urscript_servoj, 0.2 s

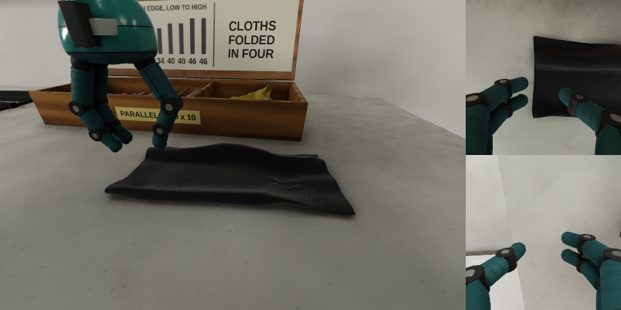R joints 117 91 -89 119 108 -84 -38, 414 -287 153, 0 1 -100, 0 100 1, 42, tips 0 -30 146, 12 29 147, -12 29 146. L joints 120 68 -106 124 -83 65 -11, 401 165 50, 1 0 -100, 4 -100 0, 36, tips 0 27 145, 12 -26 147, -12 -26 147. Torso joints 440. Base. Head 8 30. Camera 194 13 153, 86 12 -50, 14 -99 0
servoj([2.0484, 1.5848, -1.5587, 2.0819, 1.8869, -1.4683, -0.6666]) # right
rq_move(170) # right
set_thumb([0.000, -0.030, 0.146]) # right
set_index([0.012, 0.029, 0.147]) # right
set_middle([-0.012, 0.029, 0.146]) # right
servoj([2.1020, 1.1812, -1.8422, 2.1664, -1.4477, 1.1282, -0.1925]) # left
rq_move(182) # left
set_thumb([0.000, 0.027, 0.145]) # left
set_index([0.012, -0.026, 0.147]) # left
set_middle([-0.012, -0.026, 0.147]) # left
set_torso([0.440])
set_base([0.000, 0.000, 0.0000])
set_head([0.1407, 0.5245])

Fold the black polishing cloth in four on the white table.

rq_move(169) # right
set_index([0.012, 0.030, 0.147]) # right
set_middle([-0.012, 0.029, 0.147]) # right
servoj([2.0791, 1.1536, -1.8477, 2.1632, -1.4777, 1.1104, -0.1543]) # left
set_thumb([0.000, 0.028, 0.146]) # left
set_head([0.1395, 0.5242])
